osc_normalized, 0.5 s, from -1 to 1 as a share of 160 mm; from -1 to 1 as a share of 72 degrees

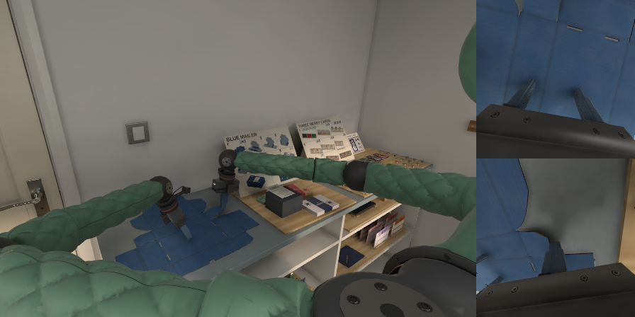R 922 67 28, -3 18 -98, 17 -97 -18, 0. L 836 259 17, 6 -34 -94, -98 -17 0, 75. Base. Camera 4 413 604, 85 -39 -34, -42 -91 -1

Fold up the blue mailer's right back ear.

[-0.022, 0.130, 0.170, 0.099, 0.016, -0.001, 1.00, 0.000, -0.002, 0.000, 0.000, 0.000, 0.000, -0.36, 0.000, 0.000, 0.001]
